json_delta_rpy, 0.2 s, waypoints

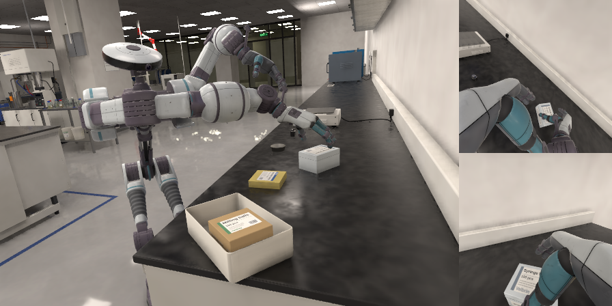R 660 552 965, -6 56 -82, 98 18 5, 114, tips 21 -9 153, 30 126 154, 5 125 154. L 457 479 1190, 76 -21 -61, 7 -92 39, 119, tips 21 13 152, 30 -130 154, 6 -130 154. Camera 1565 -160 1260, -90 35 -28, 39 92 -9

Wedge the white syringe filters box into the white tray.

{"right": {"rotation": {"roll": 0.3, "pitch": 0.1, "yaw": -0.2}, "grip": 0.95, "thumb": {"thumb_x": 0.0, "thumb_y": 2.0, "thumb_z": 0.0}, "index": {"index_x": 0.0, "index_y": -1.5, "index_z": 0.0}, "middle": {"middle_x": 0.0, "middle_y": -1.0, "middle_z": 0.0}}, "left": {"position": {"x": -0.1, "y": -0.2, "z": 0.0}}}
